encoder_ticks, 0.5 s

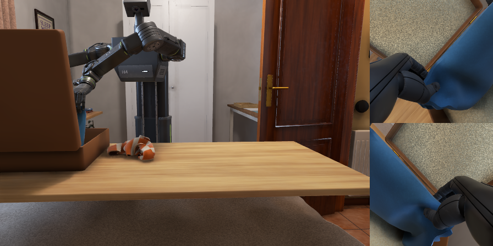R joints 62 62 -75 101 61 -37 19, 579 -246 983, 16 8 -98, 88 44 17, 2, tips 15 39 101, 14 55 105, 3 52 105, -11 49 103, -24 49 92. L joints 96 0 -119 96 46 -76 117, 525 -72 983, 17 2 -99, -98 -9 -17, 0, tips 18 -42 100, 13 -55 105, 3 -50 105, -10 -47 103, -23 -48 92. Torso joints 795. Base. Camera 1378 597 1090, -96 -25 -15, -25 97 0
2756,2752,1189,3194,2740,1631,2269,2,15,39,101,14,55,105,3,52,105,-11,49,103,-24,49,92,3144,2052,699,3135,2571,1183,3374,0,18,-42,100,13,-55,105,3,-50,105,-10,-47,103,-23,-48,92,795,0,0,2048

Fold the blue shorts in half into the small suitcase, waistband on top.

2728,2823,1176,3285,2728,1590,2302,0,18,64,84,17,32,96,4,42,101,-11,47,102,-23,50,92,3137,2030,703,3181,2636,1190,3391,0,19,-66,84,17,-31,95,4,-40,101,-10,-47,103,-23,-48,92,795,0,0,2048
